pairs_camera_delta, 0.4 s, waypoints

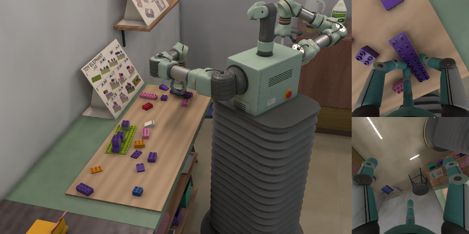R 555 -349 2116, 3 85 52, -96 17 -23, 142, tips 0 -82 147, 71 41 147, -71 41 147. L 26 -135 2189, 3 85 52, 48 -47 74, 22, tips 0 28 146, 7 -14 140, -6 -14 140. Base. Camera 1056, -3 -85 -52

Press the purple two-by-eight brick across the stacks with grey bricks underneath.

R: position x=+0 y=+0 z=+0 | L: position x=-36 y=-10 z=-61 rotation rx=+0.2 ry=+7.4 rz=+4.6 grip=-15 thumb thumb_x=+0 thumb_y=-29 thumb_z=-14 index index_x=-12 index_y=+18 index_z=-11 middle middle_x=+11 middle_y=+19 middle_z=-12 | base forward=+0 left=+0 turn_left=+0.0
